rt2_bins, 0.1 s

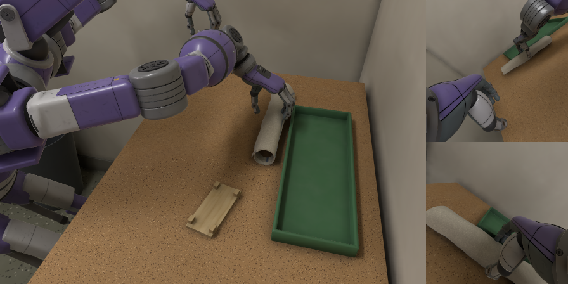R 683 -1 48, 11 -5 -99, 91 -39 12, 59, tips 15 9 124, 21 79 125, 4 87 125, -12 89 122. L 530 308 152, 0 0 -100, -92 40 0, 42, tips 15 -18 125, 21 -75 125, 4 -75 125, -13 -76 121. Camera 421 -808 604, 10 78 -62, 99 -13 0

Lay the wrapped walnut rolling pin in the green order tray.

0 129 128 124 128 128 128 120 128 129 128 128 128 128 128 127 128 128 127 128 128 128 128 128 128 128 142 128 128 128 128 128 128 128 128 128 128 128 128
